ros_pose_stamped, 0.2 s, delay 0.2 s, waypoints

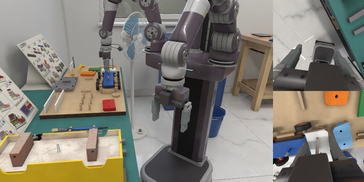R 154 -482 83, 0 0 -100, -71 -70 0, 57. L 524 184 125, 0 0 -100, 0 -100 0, 94. Base. Camera 1049 458 483, -72 -57 -40, -62 79 1
right_pose: {position: {x: 0.1536, y: -0.4817, z: 0.0826}, orientation: {x: -0.923, y: 0.385, z: -0.002, w: 0.000}}
right_gripper: {position: 0.0569}
left_pose: {position: {x: 0.5236, y: 0.1839, z: 0.1247}, orientation: {x: -1.000, y: 0.000, z: 0.001, w: 0.000}}
left_gripper: {position: 0.0940}
base: {forward: 0.0000, left: 0.0000, turn_left: 0.000}

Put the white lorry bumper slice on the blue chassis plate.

right_pose: {position: {x: 0.1535, y: -0.4816, z: 0.0820}, orientation: {x: -0.924, y: 0.383, z: -0.002, w: -0.002}}
right_gripper: {position: 0.0679}
left_pose: {position: {x: 0.5239, y: 0.1840, z: 0.1243}, orientation: {x: -1.000, y: 0.000, z: 0.001, w: 0.000}}
base: {forward: 0.0000, left: -0.0001, turn_left: 0.001}
